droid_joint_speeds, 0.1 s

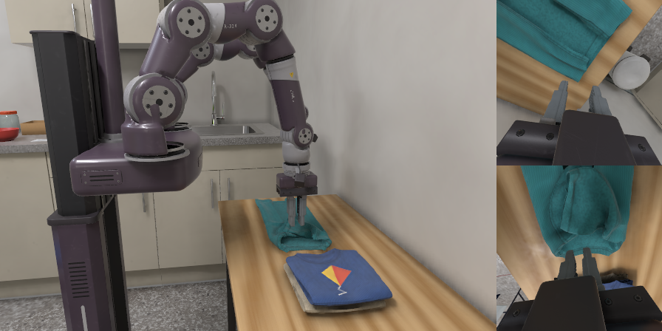R joints -17 26 46 93 -2 15 -71, 387 -90 71, 1 -1 -100, 100 0 1, 14. L joints 7 37 32 82 0 29 -168, 476 241 92, 0 0 -100, -33 94 0, 36. Torso joints 743. Base. Camera 149 -914 421, 13 96 -23, 99 -14 -1

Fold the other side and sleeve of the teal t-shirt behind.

[-0.09, -0.16, 0.18, 0.25, -0.05, -0.27, 0.14, 0.85, 0.00, 0.00, 0.00, 0.00, 0.00, 0.00, 0.00, 0.61, 0.000, 0.000, 0.000, 0.00]
